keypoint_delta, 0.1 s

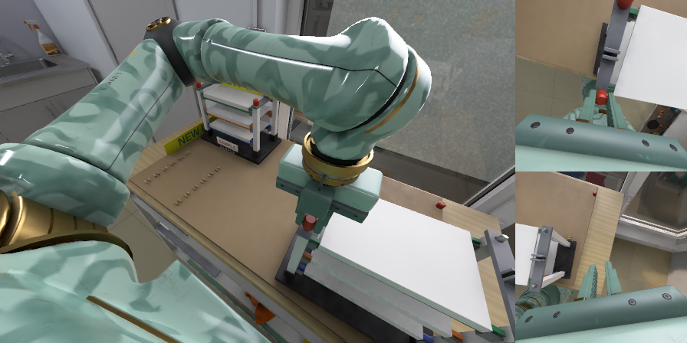R 486 208 6, 23 91 35, 97 -19 -15, 15. L 84 271 159, 1 100 0, 86 -1 -51, 20. Base. Head 34 45. Camera 559, 0 71 71, 100 0 0

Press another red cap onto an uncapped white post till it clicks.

R500500500 L500504500482501510516501491 B500500500
